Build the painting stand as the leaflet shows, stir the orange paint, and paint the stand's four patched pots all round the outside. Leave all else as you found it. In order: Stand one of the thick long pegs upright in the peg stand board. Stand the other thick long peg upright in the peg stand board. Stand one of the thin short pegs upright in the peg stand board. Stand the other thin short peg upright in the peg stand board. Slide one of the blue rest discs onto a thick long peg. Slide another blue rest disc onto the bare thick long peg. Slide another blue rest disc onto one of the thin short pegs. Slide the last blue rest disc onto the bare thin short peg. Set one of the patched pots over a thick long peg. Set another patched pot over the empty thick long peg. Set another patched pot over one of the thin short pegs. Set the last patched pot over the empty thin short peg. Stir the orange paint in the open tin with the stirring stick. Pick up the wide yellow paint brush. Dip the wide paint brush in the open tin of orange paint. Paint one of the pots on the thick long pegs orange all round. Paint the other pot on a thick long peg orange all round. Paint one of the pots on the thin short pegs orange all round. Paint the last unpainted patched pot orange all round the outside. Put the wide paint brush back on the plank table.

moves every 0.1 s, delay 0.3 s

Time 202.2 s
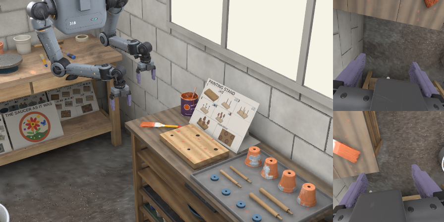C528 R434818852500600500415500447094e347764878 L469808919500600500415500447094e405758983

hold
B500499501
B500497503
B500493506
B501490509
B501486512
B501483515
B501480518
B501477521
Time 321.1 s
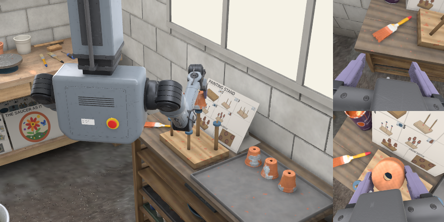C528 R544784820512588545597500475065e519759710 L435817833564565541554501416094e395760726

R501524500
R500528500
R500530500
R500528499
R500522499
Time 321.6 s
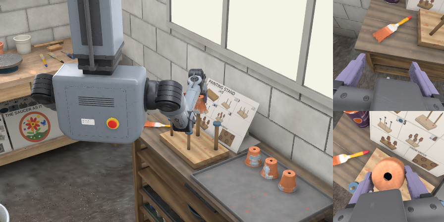C528 R545793820512589544597500475065e519759709 L435817833564565541554501416094e395760726

R500515500
R500510501
R500509500
R500510500
R500511500
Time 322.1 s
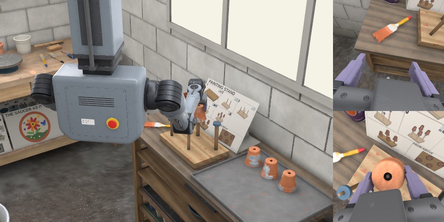C528 R545806820512589545597500475065e519761707 L435817833564565541554501416094e395760726

R500507500
hold
hold
R500501500500500500520
hold
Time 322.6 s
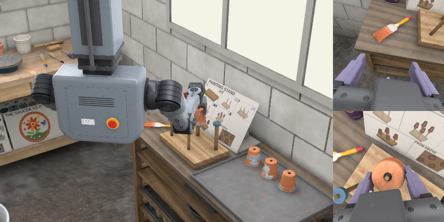C528 R545810820512589545597500475065e519761707 L435817833564565541554501416094e395760726

hold
hold
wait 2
R500493500
R500483499
R503471496500501500508
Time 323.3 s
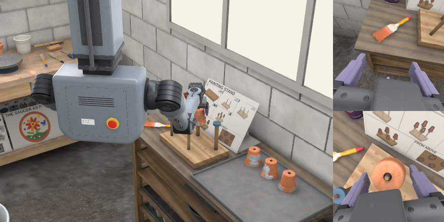C528 R545811820512589545597500475085e519761707 L435817833564565541554501416094e395760726

R509463491499504501500
R519465482499507501500
R530475473499510501500
R537488466499511500500
R540495463500511500500
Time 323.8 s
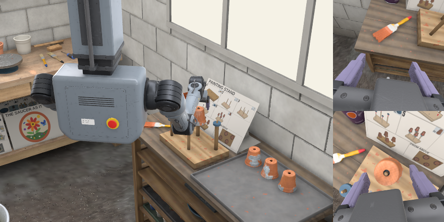C528 R547799818512589544596500473085e519762706 L435817833564565541554501416094e395760726

R540501462500511500500
R540505463500510500500
R539507463500509500500
R538508463500509500500
R538510462500509500500
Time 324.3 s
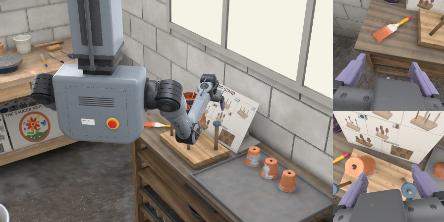C528 R566792800520589541589501454093e524768696 L435817833564565541553501416094e395760726

R537512463500509499500
R536513463500509499500
R536513462500509500500
R536514462500509500500
R536515463500508499500
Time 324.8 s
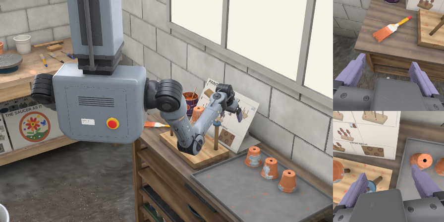C528 R587797778527589537580501440093e526773684 L435817833564565541553501416094e395760726

R535516462500508499500
R535516462500509500500
R534516462500509500500
R534516462500509499500e507501486
R534517461500509499500e508501486
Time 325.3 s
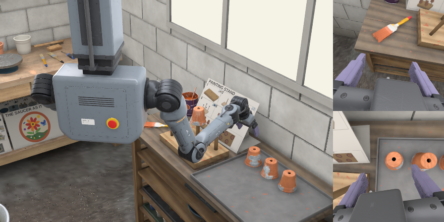C528 R606805757533588533569501427093e527776675 L435817833564565541554501416094e395760726

R533517461500508500500e508500488
R532518461500508500500e508499489
R532518460500509499500e509499490
R531518460499510500500
R530517461499510500500
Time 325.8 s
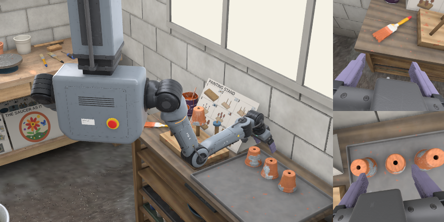C528 R625814735538588527556501417093e531777668 L435817833564565541554501416094e395760726

R526514466499508499500
R518512473499506499500
R511507483500504500500
hold
hold
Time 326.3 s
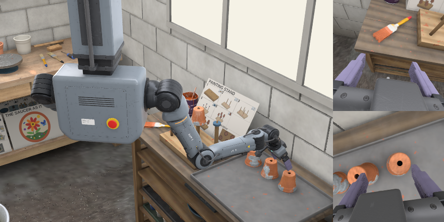C528 R641824713543588519541500409093e536775663 L435817833564564541553501416094e395760726

hold
hold
R504510501
R508520503
R510524504
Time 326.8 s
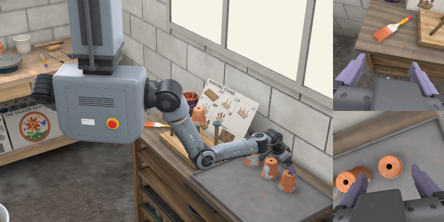C528 R644825709543588518537500407093e538775663 L435817833564565541554501416094e395760726

R509524503500500499500
R505523502
R501520501
R501511500
hold
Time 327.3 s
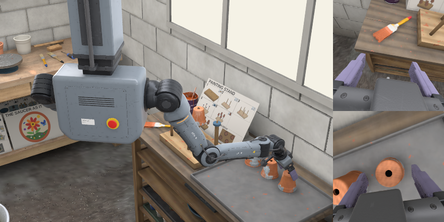C528 R648835710544588517537500407093e542772664 L435817833564565541554501416094e395760726

R500500500
R499500500500500500460
R499501500500500500460
R500500500500500500460
R500500500
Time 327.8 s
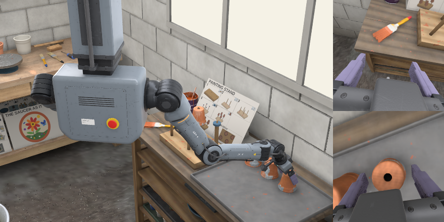C528 R649841711544588517537500407093e544771665 L435817833564565541554501416094e395760726

R500500500500500500460
R500500500500500500460
R500500500500500500490
R500500500500500500490
R500500500500500500490
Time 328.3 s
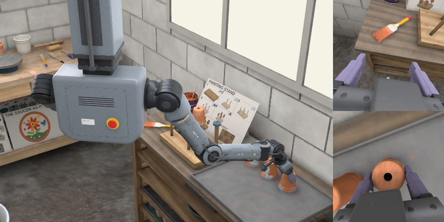C528 R649841711544588517537500407065e544771665 L435817833564565541554501416094e395760726

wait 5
R500490500
R499477500
R496464501499498499500
R491456503497495497500
R485455508496493496500
R480456513496491497500
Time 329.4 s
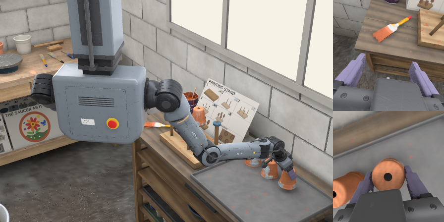C528 R648834711544588517538499407065e543772664 L435817833564565541554501416094e395760726

R476460518496490498500
R473464523497490498500
R469469527498490498500
R467473530498490499500
R466477532498491500500
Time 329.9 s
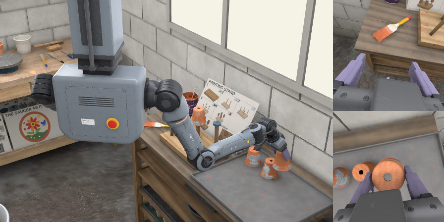C528 R637811717546587518551490415065e536776661 L435817833564565541554501416094e395760726

R465479534499491500500
R464482534499490500500
R464485535500490501500
R464486536500491501500
R464488536500492501500
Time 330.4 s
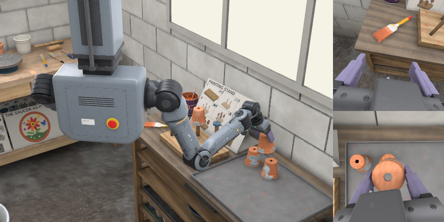C528 R619798734543587523565487426065e532777663 L435817833564565541554501416094e395760726

R464490535500492502500
R463491536501491502500
R462491536502492502500
R462491535502492503500
R462491535502492503500
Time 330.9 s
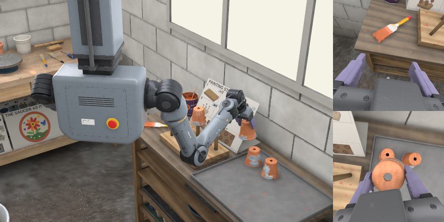C528 R599791754537588530577489438065e529777670 L435817833564565541554501416094e395760726

R462492535502492503500
R463493533502493503500
R465492531502494503500
R472493525503495502500
R480494517503496502500
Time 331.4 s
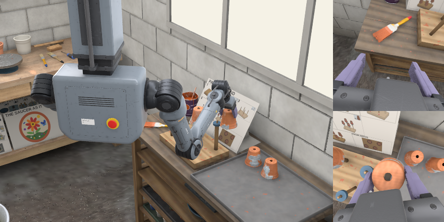C528 R578787774527589538586495450065e524776680 L435817833564565541554501416094e395760726

R490497508
R497499503
hold
hold
hold
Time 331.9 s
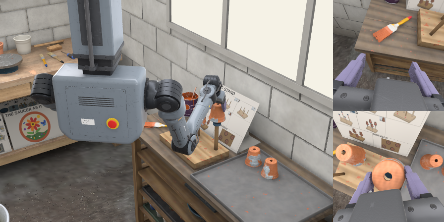C528 R567784784521588542590500456065e519774687 L435817833564565541554501416094e395760726

hold
hold
R501507500
R501517500
R501525499
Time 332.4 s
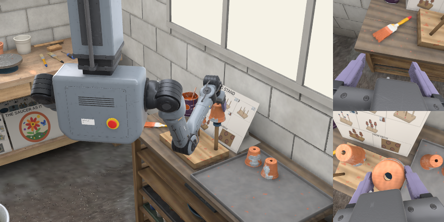C528 R567784784521588542590500456065e519774687 L435817833564565541554501416094e395760726

R501528499
R500529500
R500528500
R500522499
R500516499
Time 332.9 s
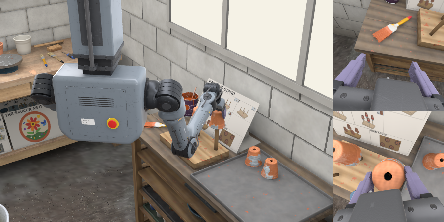C528 R567796784521588542590499456065e519776683 L435817833564565541554501416094e395760726

R500511500
R500509500
R500509500
R500511500
R500507500
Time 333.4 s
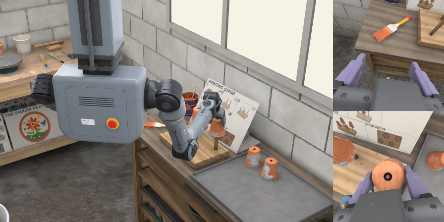C528 R567807784521588542590499456065e519777680 L435817833564565541554501416094e395760726

hold
hold
R500501500500500500521
hold
hold
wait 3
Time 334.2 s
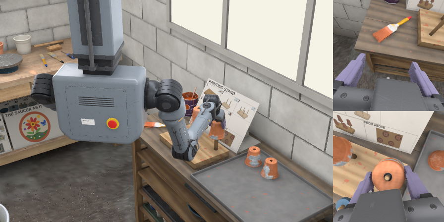C528 R567810784521588543590500456065e519777679 L435817833564565541554501416094e395760726

hold
hold
R500494500
R499484500
R501472498500501500508
R505463494500503500500
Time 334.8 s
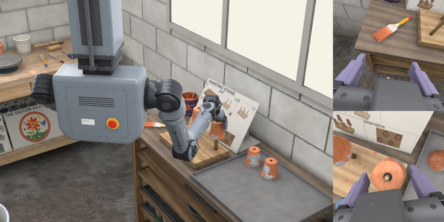C528 R567810784521588542590500456086e519777679 L435817833564565541554501416094e395760726

R515465487500506500500
R529478478499509500500
R537494473499510501500
R540507472500510501500
R539515472500509500500
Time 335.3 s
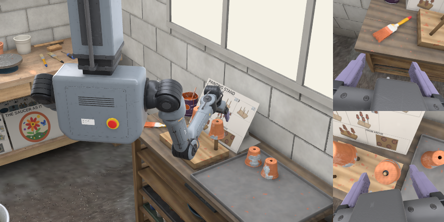C528 R570795781524588542587500451087e520776681 L435817833564565541554501416094e395760726

R538520472500508500500
R537522472500507500500
R536523473500507500500
R536524473500508500500
R535525473500508500500
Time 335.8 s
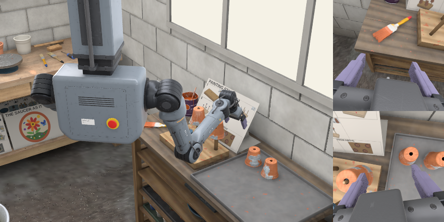C528 R591799765529588536577500437094e523777676 L435817833564565541554501416094e395760726

R535525473500507500500
R535525473500507499500
R533524473500508499500
R531524472500509499500
R528520476500508499500
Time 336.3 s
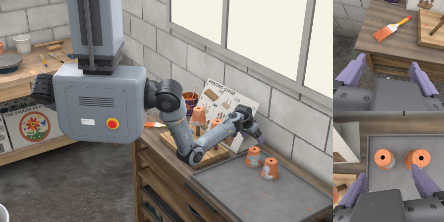C528 R611813749533589532568501426094e526778672 L435817833564565541554501416094e395760726

R521515482499506499500
R513508489499504499500
R504504495500502500500
R500501499
hold
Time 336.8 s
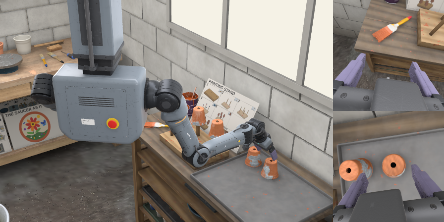C528 R627825736539588526556500417094e532776669 L435817833564565541554501416094e395760726

hold
R504509503
R508519505
R509523506
R508524506
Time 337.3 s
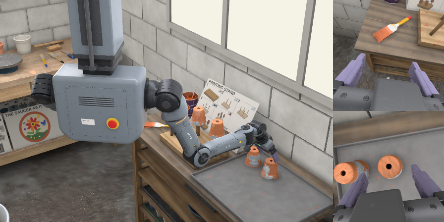C528 R628826735540588526555500416094e532776668 L435817833564565541554501416094e395760726

R505523504
R502519501
R500511500
R500504500
R500500500
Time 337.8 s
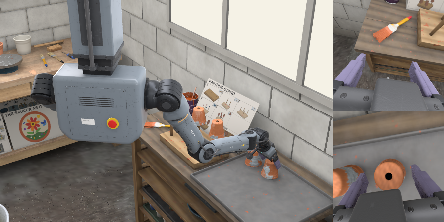C528 R632839737539588526555500417094e537773672 L435817833564565541554501416094e395760726

R500500500500500500460
R500500500500500500460
R500499500500500500460
hold
R500501500500500500460
R500501500500500500460
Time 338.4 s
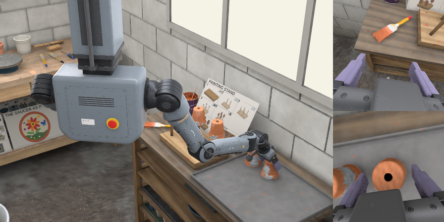C528 R632841737539588526555500417094e538773672 L435817833564565541554501416094e395760726

R499501500500500500490
R499501500500500500490
R499501500500500500490
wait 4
R499489500
R498476501
R496462504500499497500
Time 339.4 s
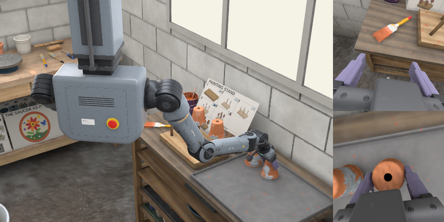C528 R632840737540588526555500417065e538773672 L435817833564565541554501416094e395760726

R490453508501497495500e491507488
R484451510501497495500
R482451513501496495500
R478453516502495495500
R475455517502495495500
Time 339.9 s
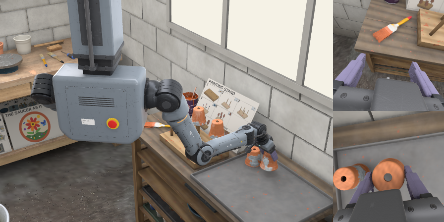C528 R629826739542587527557498418065e534775669 L435817833564565541554501416094e395760726

R473457519501495496500
R471459521501494496500
R468461523501494497500
R465465523501493498500
R464468525501493498500
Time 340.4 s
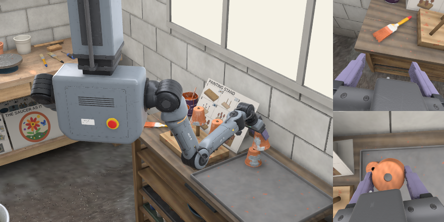C528 R616800747547582532563494423065e531777665 L435817833564565541554501416094e395760726

R462471527500492499500
R460474528500492500500
R458477529501492500500
R457481529501491500500
R457485529500491501500
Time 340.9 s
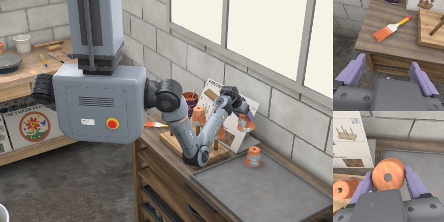C528 R597782761545580539573492432065e531777668 L435817833564565541554501416094e395760726

R455488530500491502500
R455491530500490502500
R455494530500490502500
R454497530500491502500
R454501530500490502500
